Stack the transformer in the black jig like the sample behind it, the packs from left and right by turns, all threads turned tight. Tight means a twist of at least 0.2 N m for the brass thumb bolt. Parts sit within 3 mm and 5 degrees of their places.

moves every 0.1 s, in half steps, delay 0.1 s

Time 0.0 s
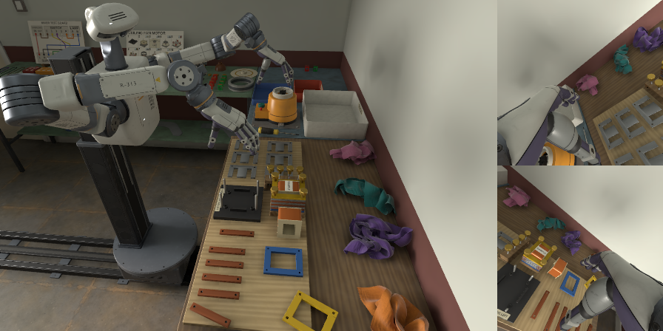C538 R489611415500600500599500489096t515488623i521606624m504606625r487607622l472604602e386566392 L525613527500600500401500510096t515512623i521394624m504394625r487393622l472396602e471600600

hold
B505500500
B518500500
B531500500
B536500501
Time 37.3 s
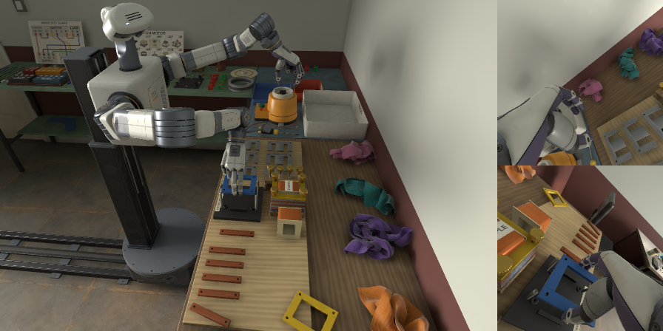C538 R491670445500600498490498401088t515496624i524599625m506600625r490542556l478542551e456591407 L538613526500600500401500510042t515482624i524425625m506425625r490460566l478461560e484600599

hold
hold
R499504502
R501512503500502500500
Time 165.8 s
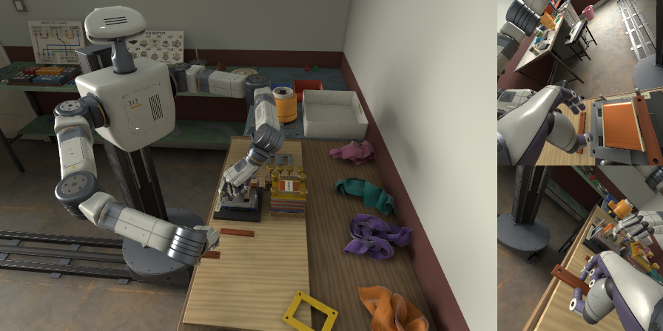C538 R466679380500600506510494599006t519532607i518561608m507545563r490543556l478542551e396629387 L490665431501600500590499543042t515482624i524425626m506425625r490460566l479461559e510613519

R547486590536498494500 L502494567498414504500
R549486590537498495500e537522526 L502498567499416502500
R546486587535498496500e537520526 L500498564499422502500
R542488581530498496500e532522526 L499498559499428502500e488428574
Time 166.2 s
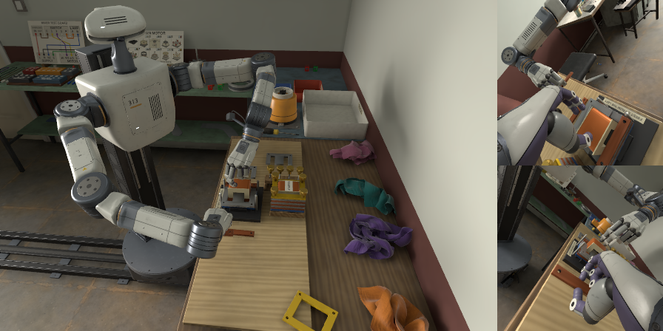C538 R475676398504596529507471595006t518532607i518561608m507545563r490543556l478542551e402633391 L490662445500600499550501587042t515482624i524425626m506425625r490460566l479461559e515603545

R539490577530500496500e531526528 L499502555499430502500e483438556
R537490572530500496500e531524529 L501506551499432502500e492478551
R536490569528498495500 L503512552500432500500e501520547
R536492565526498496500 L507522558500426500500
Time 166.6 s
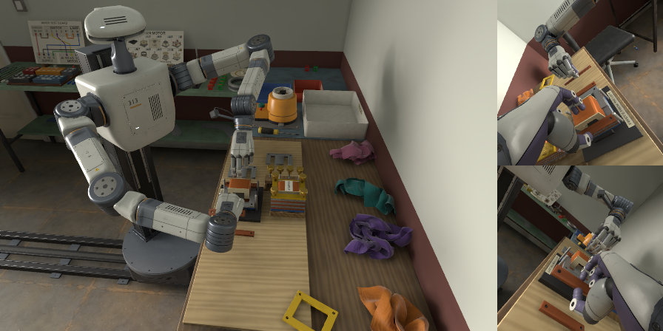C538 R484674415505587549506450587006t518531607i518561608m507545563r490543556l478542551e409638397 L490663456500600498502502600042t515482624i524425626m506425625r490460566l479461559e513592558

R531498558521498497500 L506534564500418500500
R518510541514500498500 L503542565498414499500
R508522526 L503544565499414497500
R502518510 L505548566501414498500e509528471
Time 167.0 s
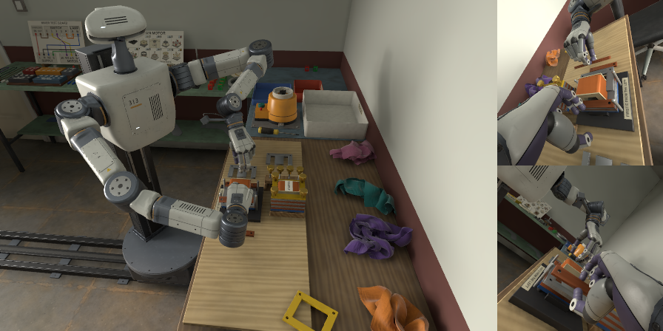C538 R490673428506578562504438578006t518531607i518561608m507545563r490543556l478542551e414642403 L491669469501600498449502586042t515482624i524425626m506425625r490460566l479461559e513600564

R501508503 L505550566501414498500e509528456
L505550566501416498500e509532451
L504548563501418498500e508530449
L503540552503432499500e506522454
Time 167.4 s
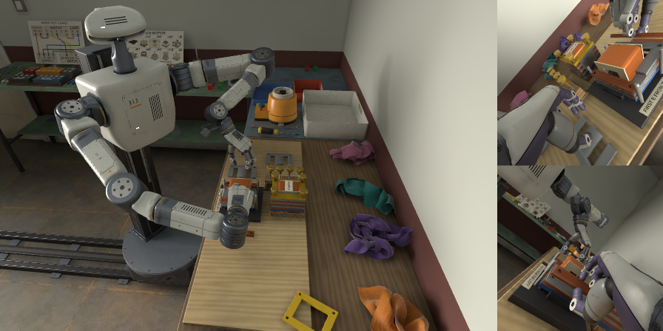C538 R490676429507578562504437578006t518531607i518561608m507545563r490543556l478542551e415643404 L492679483503600498409504542042t515482624i524425626m506425625r490460566l479461559e515606558

L501532540503448499500e501522463
L503520523503468499500
L500508509
hold
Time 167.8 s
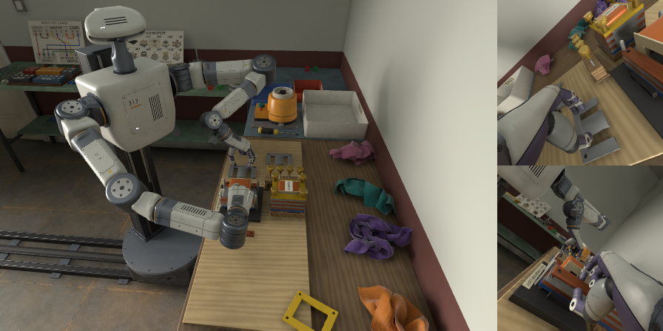C538 R490676429507578562504437578006t518531607i518561608m507545563r490543556l478542551e414644404 L492685492504600499400504505042t515482624i524425626m506425625r490460566l479461559e516611552

R500498500
hold
R500504504501502503500
R499512506502506505500
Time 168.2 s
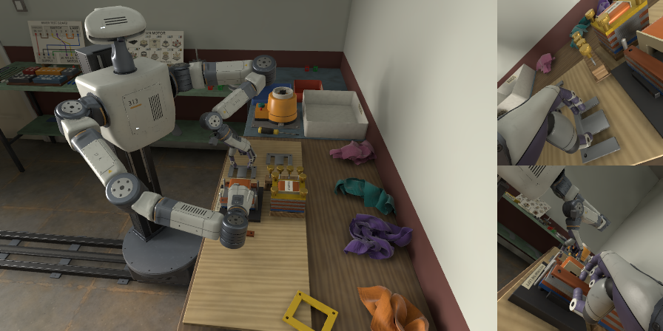C538 R490676429507578562504437578006t518531607i518561608m507545563r490543556l478542551e414643404 L492685492504600500400504504042t515482624i524425626m506425625r490460566l479461559e516611551

R499514506
R499510502t500515492i503484489 L500500500
Rt500506497i501493496
Rt500499500i500501500
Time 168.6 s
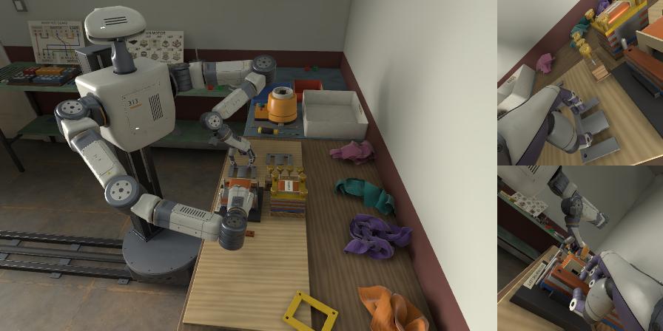C538 R490678430507578563507437577006t518531607i518561608m507545563r490543556l478542551e413645404 L492685492504600500400504504042t515482624i524425626m506425625r490460566l479461559e516611551

R500500500t500496501i500503500
Rt500494501i500505500
Rt499492500i499508499m500499505r500498504l501498502
Rt499496499m500498507r500499504l500498505
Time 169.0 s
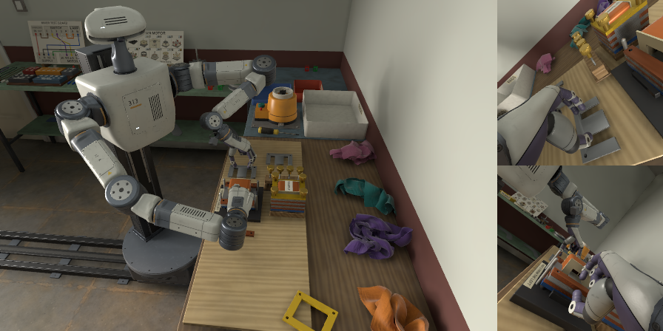C538 R490678430507578563507437577014t518526608i518566608m507545564r490542557l478541551e413645404 L492685492504600500400504504042t515482624i524425626m506425625r490460566l479461559e516611551

Rt499499499i499503500m500498507r500497504l500499504
Rm499500506r500499505l500499503
R499500497m499500505r500499505l500500502
hold
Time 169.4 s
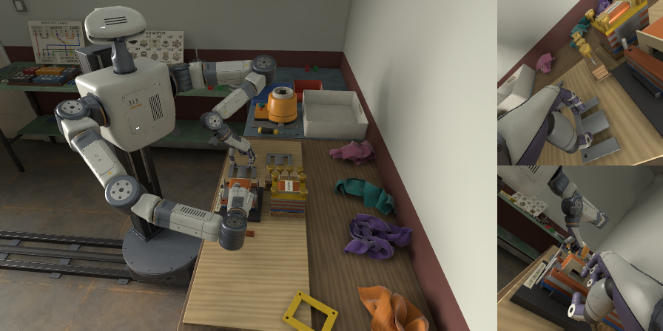C538 R490678430507578563507437577017t517524607i517569608m506543571r490540562l478539555e413645404 L492685492504600500400504504042t515482624i524425626m506425625r490460566l479461559e516611551

R500500496m500500502l501500502
Rr500500502
Rr500500501l500500502
R500500500l500500502
hold
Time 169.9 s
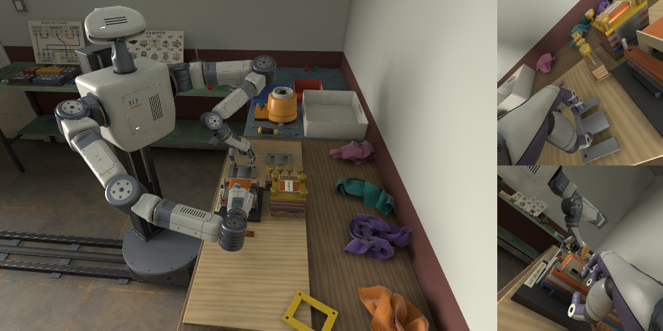C538 R490678429507578563507437577016t517525607i517569608m506543574r490540566l479539558e414645404 L492685492504600500400504504042t515482624i524425626m506425625r490460566l479461559e516611551

hold
R498500486486500502500
R496500470470500504500
R496500461460502506500e491458472
R495504458458502505500
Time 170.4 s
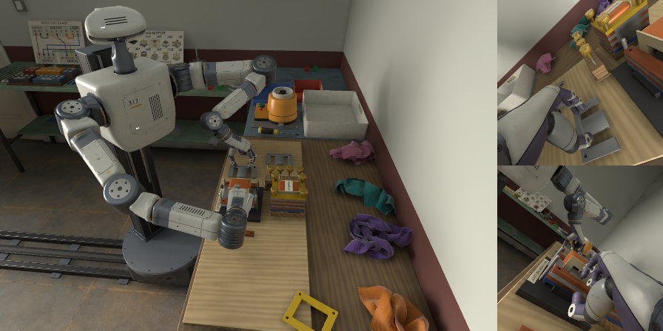C538 R490678425505585552508448585016t517525607i517569608m506543574r490540566l479539559e412640401 L492685492504600500400504504042t515482624i524425626m506425625r490460566l479461559e516611551

R495506463455500506500
R497508468454500505500
R498510475454500505500
R497512477456500504500
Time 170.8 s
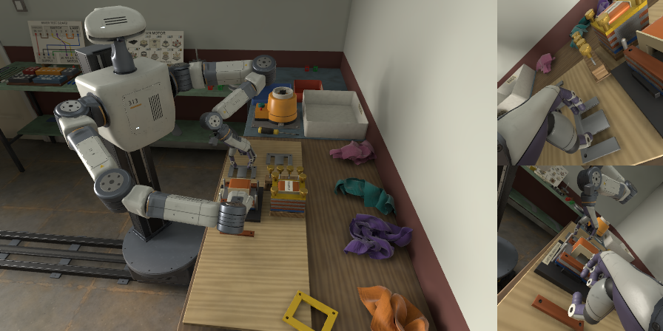C538 R489680417502597526510474596016t517525607i517569608m506543574r490540566l479539559e411635398 L492685492504600500400504504042t515482624i524425626m506425625r490460566l479461559e516611551

R497512477456500504500
R497514479458500505500
R499520484468500503500e500478496
R499524493481500502500
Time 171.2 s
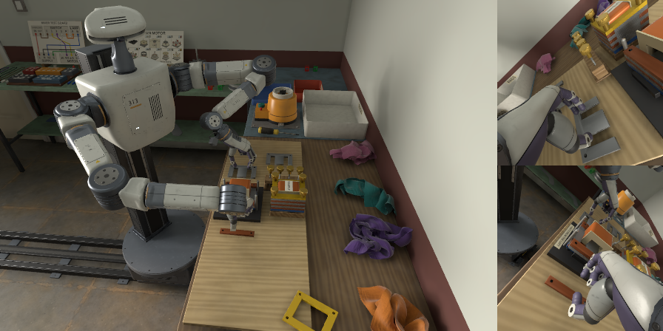C538 R488683411499600495510505599016t517525607i517569608m506543574r490540566l479539559e410629396 L492685492504600500400504504042t515482624i524425626m506425625r490460566l479461559e516611551

R500518504493500501500
R501512516
R503506523
R504502524
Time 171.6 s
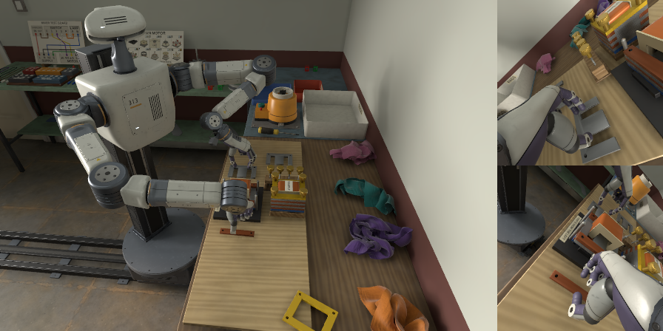C538 R488687411498599486510514599016t517525607i517569608m506543574r490540566l479539559e410628396 L492685492504600500400504504042t515482624i524425626m506425625r490460566l479461559e516610551

R504500526
R503500523
R502500519
R502500514
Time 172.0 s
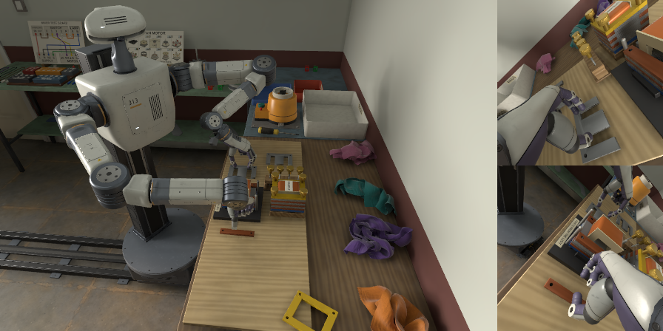C538 R489687416498599487510514599016t517525607i517568608m506543574r490540566l479539559e411629396 L492685492504600500400504504042t515482624i524425626m506425625r490460566l479461559e516610551

Ri500501500
Ri500501499
Ri499502499
hold
R500498500i499503500
R501498489
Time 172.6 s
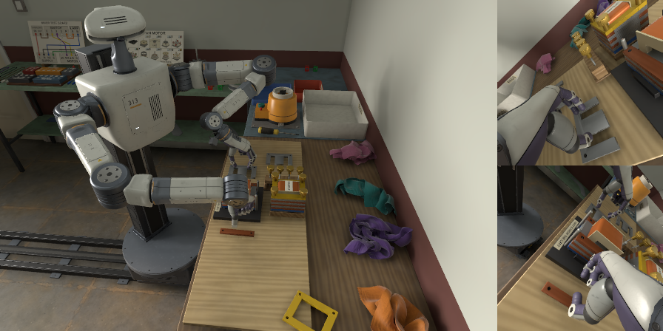C538 R489687418498599487510513599016t517525607i517568607m506543574r490540566l479539559e411629396 L492685492504600500400504504042t515482624i524425626m506425625r490460566l479461559e516610551

R501498474505502498500
R503510464517504497500
R506522463523506497500i500499501
R505522476519504498500
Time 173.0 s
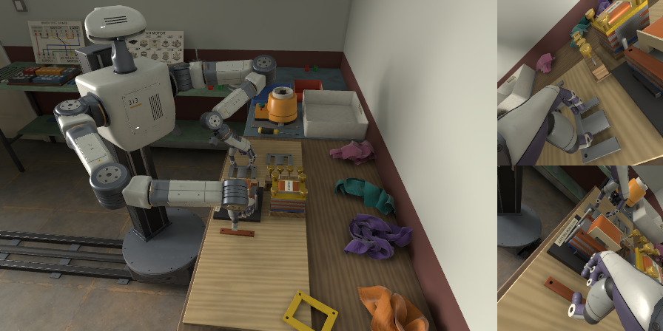C538 R489687414499600492512508599017t517525607i517571607m506543574r490540566l479539559e410630396 L492685492504600500400504504042t515482624i524425626m506425625r490460566l479461559e516610551

R503508493507502499500
R500500500
hold
hold
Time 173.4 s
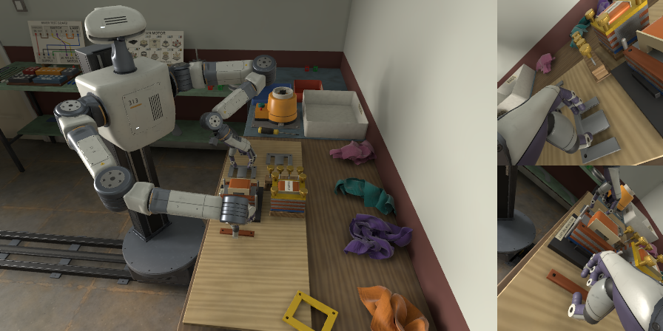C538 R490690411500600500514500599017t517524607i517570608m506543574r490540566l479539559e411633398 L492685492504600500400504504042t515482624i524425626m506425625r490460566l479461559e516610551

hold
R500514500 L500514500
R500526500 L502526501499500502500
R500532500 L502530501
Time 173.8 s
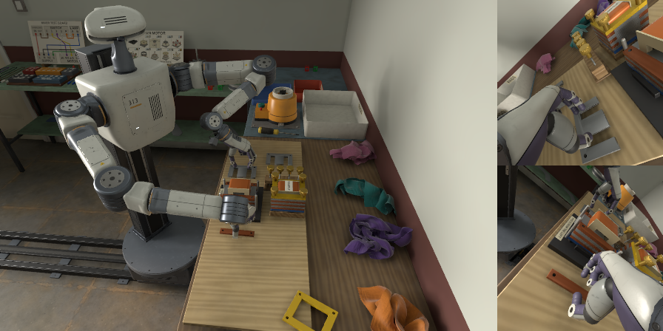C538 R490691411500600500514500599017t517524607i517570608m506543574r490540566l479539559e411634398 L492686492504600500400504504042t515482624i524425626m506425625r490460566l479461559e516611551

R500526500 L500524500
R498520499 L498518499
R500512500 L500512500
R500506500
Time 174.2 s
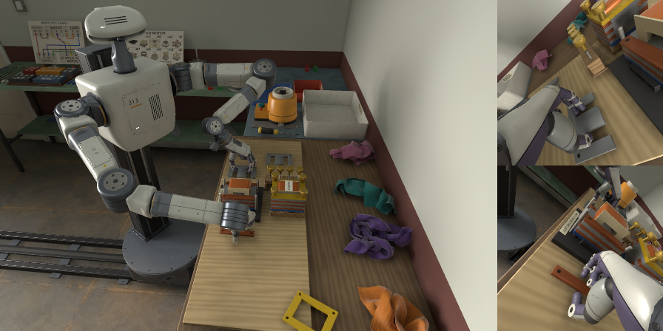C538 R490696411500600500514500599017t517524607i517570608m506543574r490540566l479539559e412636399 L492691492503600500400503504042t515482624i524425626m506425625r490460566l479461559e516614551

L500502500
hold
Ri500501500
Rt500505499i500495500 Lt500496500i500506500m500504500
hold
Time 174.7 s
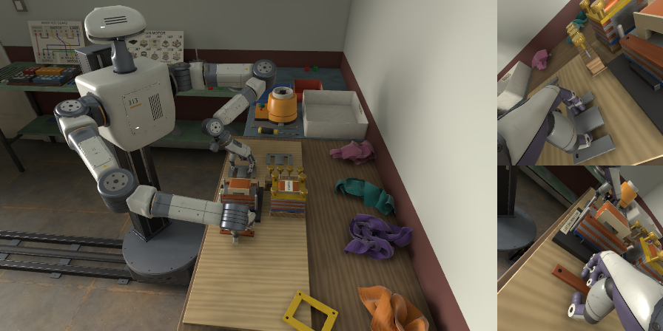C538 R490697411500600500514500599016t517525607i517569607m506543574r490540566l479539559e412637399 L492692492503600500400503504042t514481624i524425626m506425625r490460566l479461559e516615551

Rt500504500 Lt501496500i500506500m500504500
Rt500502500i500495500 Lt500496500i500501500m500499500
Lt501493499i499504499m500503499
Rt500502500i500495500 L500504500t502479495i498511497m500509497r500500497l500500498
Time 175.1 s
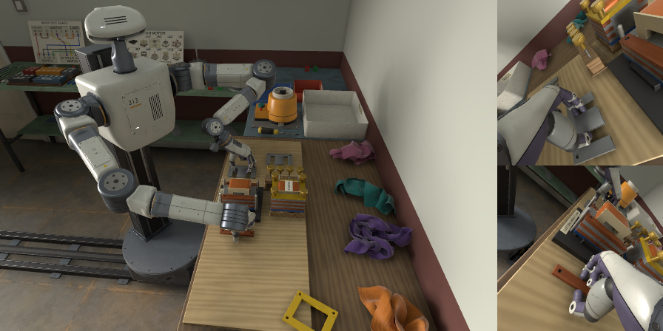C538 R490697411500600500514500599010t517529606i518565607m506543574r490540566l479539559e412637399 L492692492503600500400503504036t515479624i524429626m506428625r490460566l479461559e516615551

Rt500503500i500495500 Lt503467489i498518495m500516495l501500497
R501504498t500502500 Lt504465487i498519494m499516494r500500497
Rt501502499i501497499 L503506499t504465487i498520494m499517494r500500497l501499498
Rt501509495i502490495m500500497r500500498l500500498 Lt504469489i498517495m499514496r500500497l501500498
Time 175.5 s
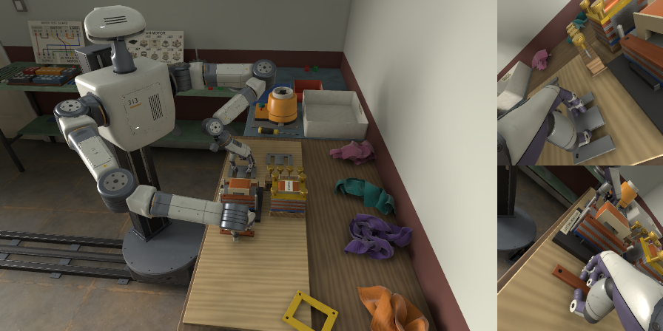C538 R490697411500600500514500599006t517531607i518562608m506543574r490540566l479539559e412637399 L492692492504600499400504504030t514476624i524431625m506430624r490460563l479461557e516615551

R501506498t502517491i503484490r500500497 L502510501t504475491l500500498
R501506498t502518490i503483489m500500497l501500497 L501508503t504474490m499514495r500500497l500500498
Rt502519490i503481489m500500497r500500497 L499506502t504473490i498514496l500500498
R500506500m500500497r500500497l501501498 Lt505472488m499515494r500499497l500499498
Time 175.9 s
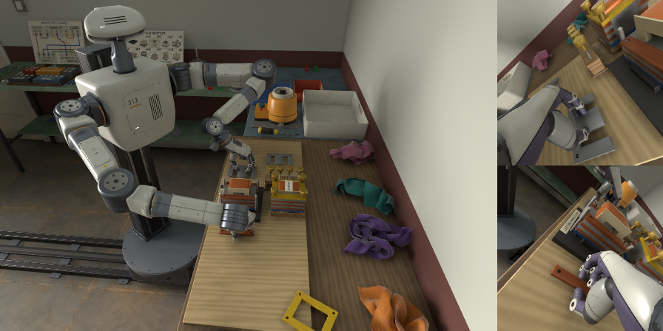C538 R490697411500600500514500599005t518532606i522561607m506543571r490540563l479539557e412637399 L492691492504600499400504504023t514471623i524435624m506431624r490460560l479460554e516615551

Rm500500497l501501498 L500506500
Rm500500497r500500497l500500498
Rt504519489m500500497l500500498 Lt505472488i498515495r499499499l500499499
hold
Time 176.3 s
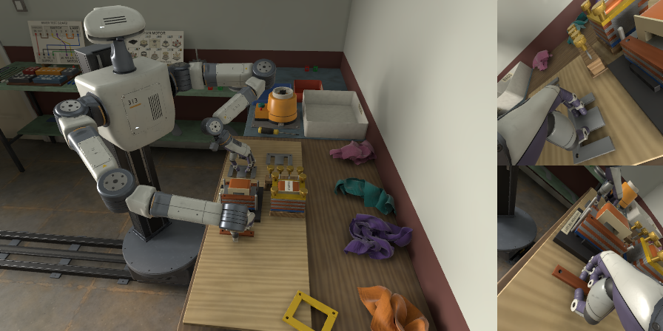C538 R489697411500600500513500599005t516532606i518561608m506543568r490540561l479540555e412637399 L492691492504600499400504504022t514470623i524435625m506431625r490459557l479459552e516615551

Rm500500497r500501497l500501498
Lr500499499l500499499
hold
R504506500m500501499r499501499l500501499
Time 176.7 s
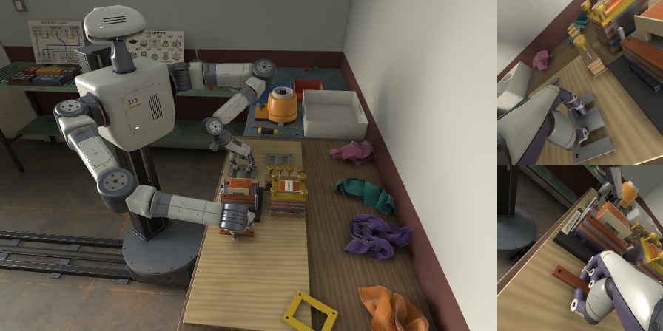C538 R489697411500600500513500599005t516532606i518561608m506543564r490541557l479541552e412637399 L492691492504600499400504504022t514470623i524435625m506431625r490458556l478458551e516615551

R503500499 L500500500
R503494499 L500494500
R502486501m500501499r500502499 L501486498
R501476503 L501476498
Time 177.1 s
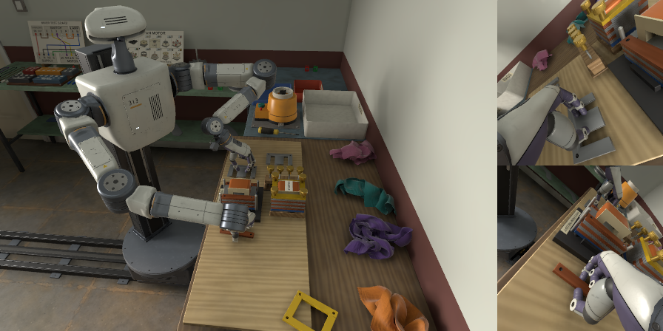C538 R490697411500600500514500599006t518532607i518561608m506544563r490541557l478542551e412637399 L492691492503600500400503504022t513470623i524436625m506431625r490458556l478458551e516615551

R499468502 L500468500
R500466500 L499466502
R500478500 L500476500
L500488500
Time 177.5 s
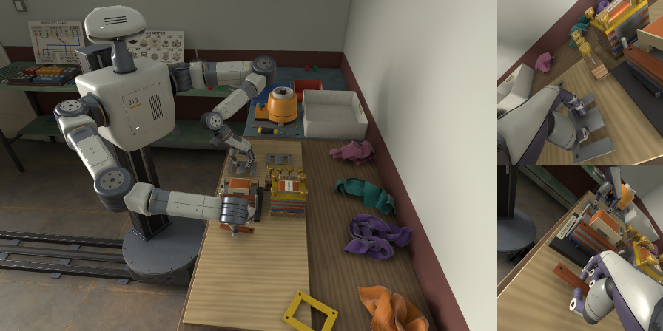C538 R490690411500600500514500599006t518531607i518561608m506545562r490543556l478542551e411634398 L492685492503600499400503504022t513470623i524436625m506431625r490458556l478458551e516611553

hold
hold
L500488485500498500500
L503476470
L504464453500496500500e497476459
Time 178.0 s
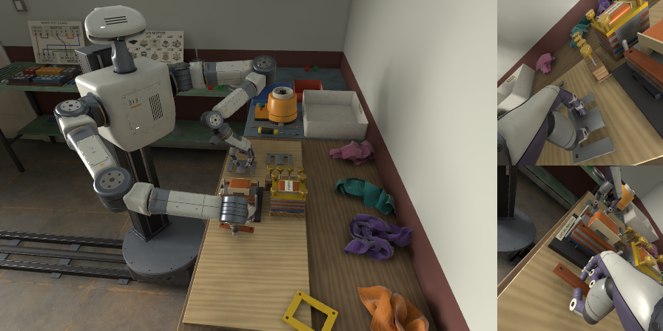C538 R490690411500600500514500599006t518531607i518561608m506545562r490543556l478542551e411634398 L492684491503600500400503503022t513470623i524436625m506431625r490458556l478458551e516611552

L503458444500496500500e497472454
L504454438498496499500e494472451
L503456440498496499500
L503472446
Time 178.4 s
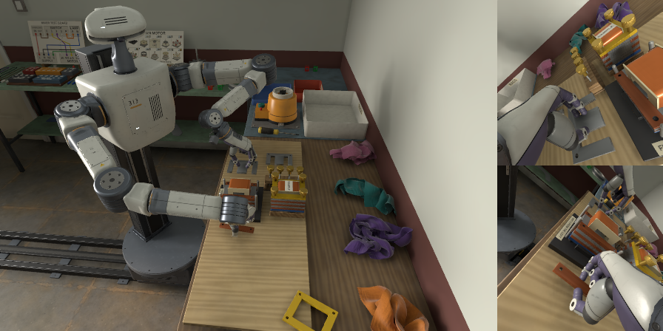C538 R490690411500600500514500599006t518531607i518561608m506545562r490543556l478542551e411634398 L493676480503600500400503501022t513470623i524436625m506431625r490458556l478458551e515606543

L500488452
L497502459
L495506467
L498504481
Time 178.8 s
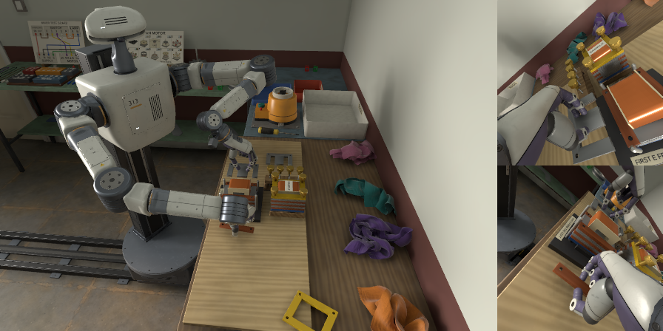C538 R490690411500600500514500599006t518531607i518561608m506545562r490543556l478542551e411634398 L493674469503600499400503499022t513470623i524436625m506431625r490458556l478458551e514605533

L499498493
hold
hold
L501498494
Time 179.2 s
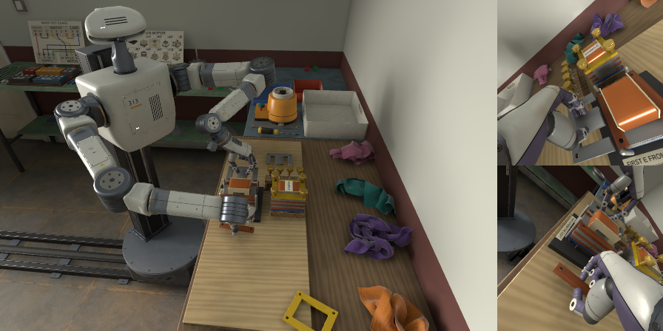C538 R490690411500600500514500599006t518531607i518561608m506545562r490543556l478542551e411634398 L493674467503600499400503499022t513470623i524436625m506431625r490458556l478458551e514606532

L500498487499498502500
L497498479
L495498478
L497500479
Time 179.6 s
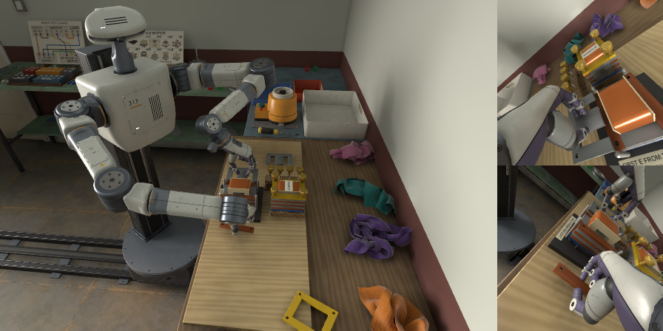C538 R490690411500600500514500599006t518531607i518561608m506545562r490543556l478542551e411634398 L493674464502600499400502499022t513470623i524436625m506431625r490458556l478458551e513606529

L498500481e495496482
L498498481e492494479
L497498479
L496498474
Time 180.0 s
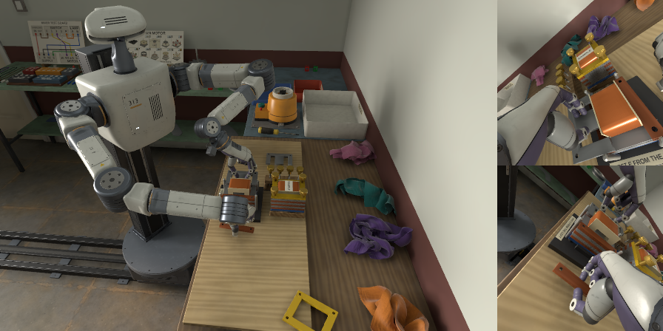C538 R490690411500600500514500599006t518531607i518561608m506545562r490543556l478542551e411634398 L493674460503600499400503498022t513470623i524436625m506431625r490458556l478458551e512606526

Rt500520488i504481487 L496498474
L497498483
hold
hold
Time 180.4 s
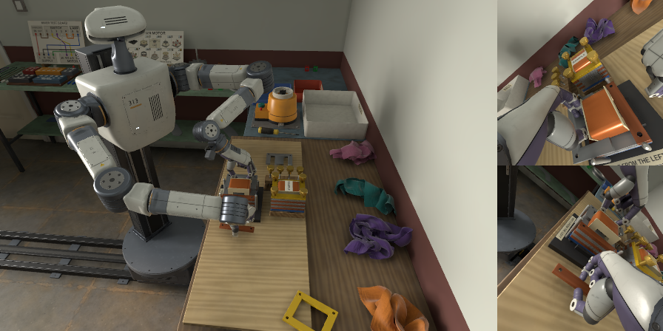C538 R490690411500600500514500599006t517532607i519561608m506545562r490543556l478542551e411634398 L492674455503600499400502498022t513470623i524436625m506431625r490458556l478458551e511606522

hold
Rt503519489
L500502500t505472489i498514495r500499500
Lt504481494i499508497m500510496r500500501l501501501
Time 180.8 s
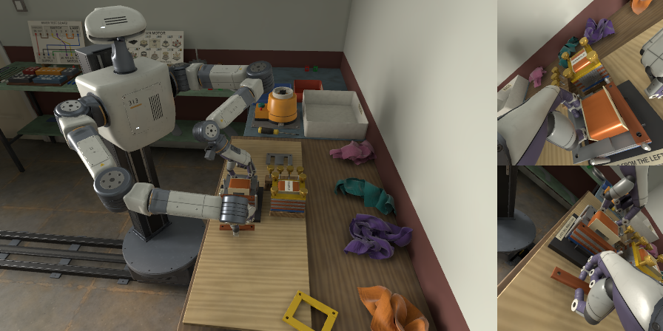C538 R490690411500600500514500599006t516532606i519561608m506545562r490543556l478542551e411634398 L492675456503600499400503498022t513470623i524436625m506431625r490458556l478458551e511606522

Lt503498499i500497499m500501499r500501506l501502505
Lt502510501i500489500m500494500
Lt502513502i500488501m500493501r500502508
Lt501515502i500489501m500493501r500501505
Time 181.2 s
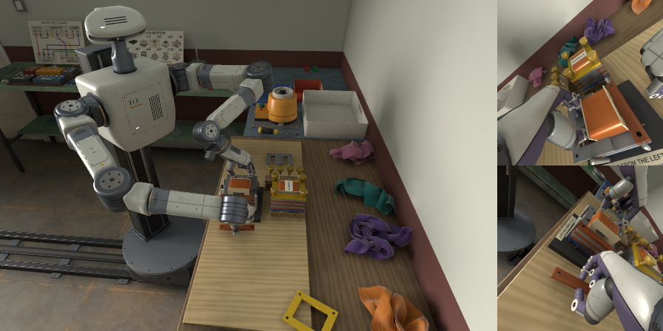C538 R490690411500600500514500599006t516532606i519561608m506545562r490543556l478542551e411634398 L492675456503600499400503498029t515473623i524430624m506429624r490459561l479460555e511606522

Li500496501r500501503l500500502
Lt500502500m500499500r500500502
L500498500t500498500i500501500r500500501
L499488502m500501500l500500501
